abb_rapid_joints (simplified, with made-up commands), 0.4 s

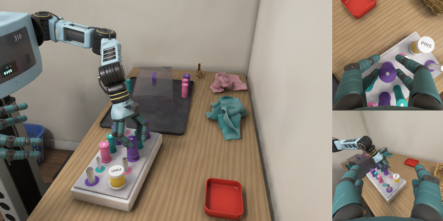R joints -10 41 44 122 -70 78 -122, 426 -321 323, 60 76 -26, 74 -65 -17, 112, tips 19 -66 131, 19 66 131, -19 66 131, -19 -66 131. L joints 81 5 -86 70 -113 68 -58, 578 -82 140, 35 -24 -91, -57 -82 0, 32, tips 19 24 131, 19 -24 131, -19 -25 131, -19 25 131. Torso joints 701. Base. Camera 864 -713 682, -23 82 -53, 96 27 -1
T_ROB_R: MoveAbsJ [-10.4,40.8,43.8,121.5,-70.4,78.4,-121.8], v10, fine, tool0;
T_ROB_R: g_MoveTo 111.7;
T_ROB_R: Set_thumb [18.6,-65.9,131.2];
T_ROB_R: Set_index [18.6,65.7,131.2];
T_ROB_R: Set_middle [-18.6,65.7,131.2];
T_ROB_R: Set_ring [-18.6,-65.7,131.2];
T_ROB_L: MoveAbsJ [80.7,5.5,-85.9,70.1,-112.8,68.3,-58.1], v10, fine, tool0;
T_ROB_L: g_MoveTo 31.5;
T_ROB_L: Set_thumb [18.6,23.8,131.3];
T_ROB_L: Set_index [18.6,-23.9,131.0];
T_ROB_L: Set_middle [-18.6,-24.9,131.2];
T_ROB_L: Set_ring [-18.6,24.9,131.2];
Set_torso [701.4];
Set_base [0.0,0.0,0.0];

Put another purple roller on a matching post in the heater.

T_ROB_L: MoveAbsJ [79.5,5.5,-86.7,69.8,-113.8,66.8,-57.9], v40, fine, tool0;
T_ROB_L: g_MoveTo 49.4;
T_ROB_L: Set_thumb [18.6,32.8,131.3];
T_ROB_L: Set_index [18.6,-32.9,131.0];
T_ROB_L: Set_middle [-18.6,-20.0,128.2];
T_ROB_L: Set_ring [-18.6,20.0,128.2];
Set_base [-0.2,-0.3,0.0];
